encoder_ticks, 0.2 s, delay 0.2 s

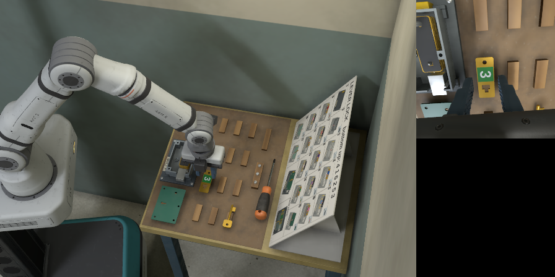R joints 3 34 109 0 37 -76, 569 -28 48, -1 0 -100, 96 -29 -1, 34. Torso joints 516. Base. Camera 645 -918 1544, -4 56 -83, 100 -6 -8
2084,2438,3283,2049,2474,1179,34,516,0,0,2048

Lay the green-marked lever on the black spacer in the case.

2084,2459,3285,2049,2451,1191,34,516,0,0,2048
